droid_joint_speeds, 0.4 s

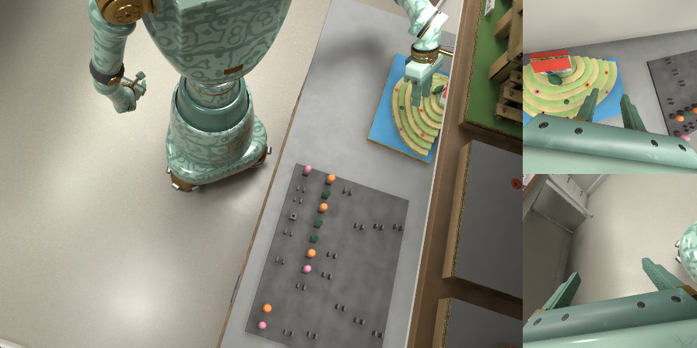R joints -2 20 -98 29 -83 51 26, -215 -260 529, -81 25 -53, 53 71 -47, 110. L joints 13 61 5 124 87 -109 82, 456 423 1012, 51 7 -85, 33 -94 12, 39. Torso joints 342. Base. Camera 759 -320 1945, -27 24 -93, 42 90 11

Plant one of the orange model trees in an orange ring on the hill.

[0.00, 0.00, 0.00, 0.00, 0.00, 0.00, 0.00, 0.00, 0.64, -0.58, -0.77, -0.18, -0.27, 0.00, -0.54, 0.64, 0.000, 0.000, 0.000, 0.000]
